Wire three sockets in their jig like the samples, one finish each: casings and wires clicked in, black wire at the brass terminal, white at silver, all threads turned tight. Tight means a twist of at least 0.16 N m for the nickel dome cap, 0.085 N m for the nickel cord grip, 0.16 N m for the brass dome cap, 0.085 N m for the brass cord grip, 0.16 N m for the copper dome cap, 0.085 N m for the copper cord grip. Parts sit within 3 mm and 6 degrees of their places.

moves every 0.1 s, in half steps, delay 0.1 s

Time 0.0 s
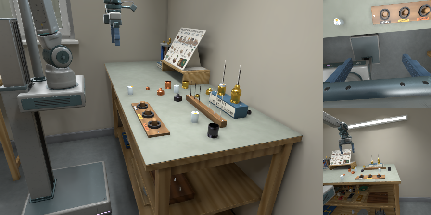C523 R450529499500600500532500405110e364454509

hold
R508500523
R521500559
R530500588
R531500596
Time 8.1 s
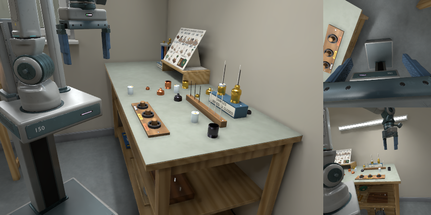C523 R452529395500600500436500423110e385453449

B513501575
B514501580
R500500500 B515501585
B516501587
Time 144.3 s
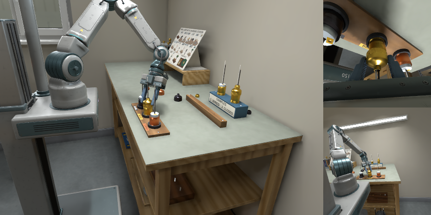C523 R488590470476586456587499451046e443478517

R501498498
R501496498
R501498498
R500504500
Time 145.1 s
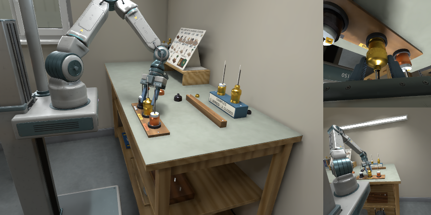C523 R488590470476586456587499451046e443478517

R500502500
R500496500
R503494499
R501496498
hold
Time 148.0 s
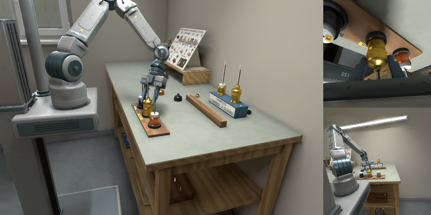C523 R488590469475587456587500451046e442478516

hold
hold
hold
R500504500
R500508500
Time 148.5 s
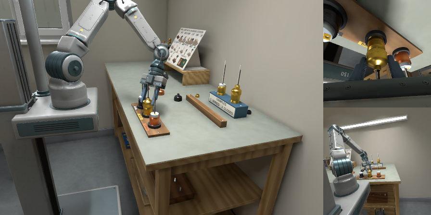C523 R488590469475587456587500451046e443478516

R500510500
R500512500
hold
hold
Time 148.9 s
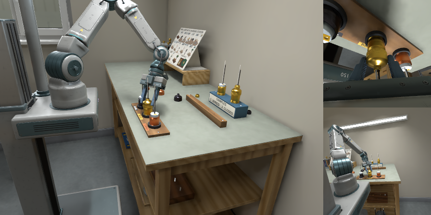C523 R488590469475587456587500451046e443478516

hold
R500502500
R500496500
hold
R499498502
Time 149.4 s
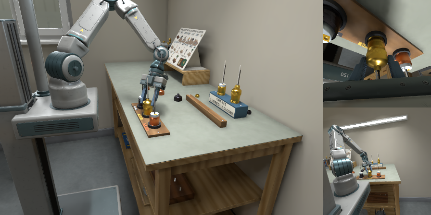C523 R488590469475587456587500451046e443478516

R500504500
R502510501
hold
hold
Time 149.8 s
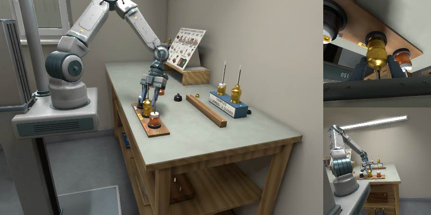C523 R488591469476587456587500451046e443478516

hold
R498504499500522500500
R497504501500548500500
R496506500502578501500e551530498
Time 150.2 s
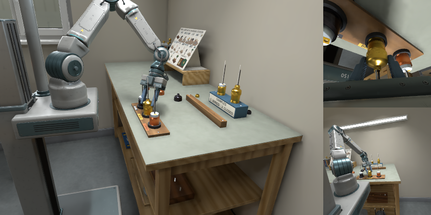C523 R488591469474586457585500447046e444479517

R495508502500596500500
R496510503500604500500
R496510503500606500500
R498510504500606500500e552522471
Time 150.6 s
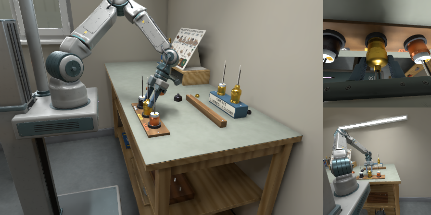C523 R488591470454587481539500408046e455484514

R499510502499604502500e545518472
R499510502499588502500e534512475
R500508500499568502500e522506480
R500508500500538500500
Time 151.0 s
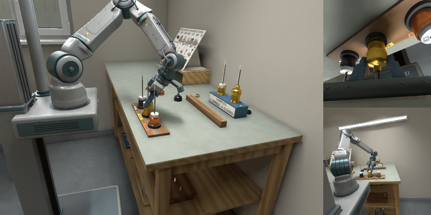C523 R488591471451587512477500403046e463487508

hold
R499508497
hold
hold
R500510496498464499510
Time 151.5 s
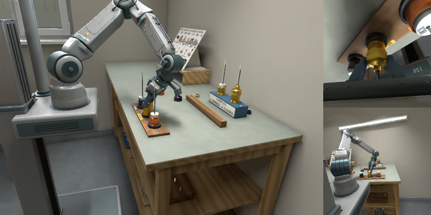C523 R488592471455587523456500410046e464487506

R499512493498426499507
R499510493498396499500e471502537
R500500496500384500500e453490541
R502496496501378498500
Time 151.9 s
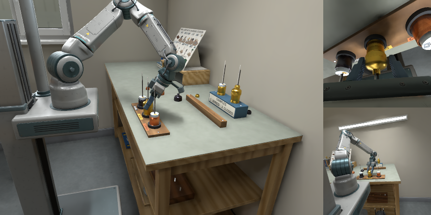C523 R488593470450587507486500401053e461487510

R502498496501380498500e432474529
R502500496500390500500
R503500499500410500483
R503504499500474500500
